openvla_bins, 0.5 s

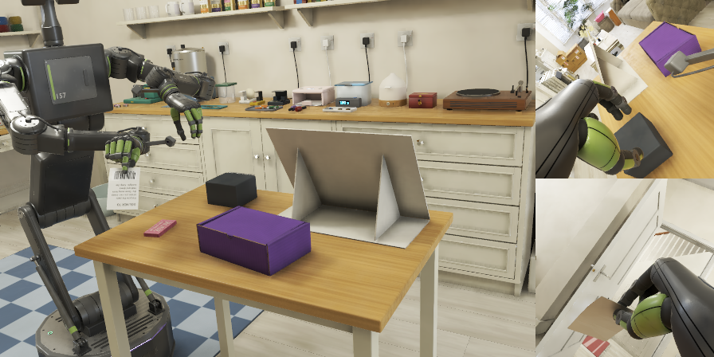R -363 -20 1301, 5 78 -62, -7 -61 -79, 0, tips 15 40 123, 17 51 125, 6 45 66, -10 41 58, -22 41 53. L -242 -134 1574, 23 96 14, -69 7 72, 47, tips 15 -16 124, 23 -78 125, 6 -78 126, -9 -40 66, -21 -39 60. Base. Camera 1335, -8 -95 -29

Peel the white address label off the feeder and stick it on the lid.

127 128 128 128 128 128 0 128 128 128 128 128 128 128 128 128 128 128 128 128 128 128 127 128 128 128 128 128 125 128 128 128 128 128 128 128 128 128 128 128 128 128 128 128 129 73 151
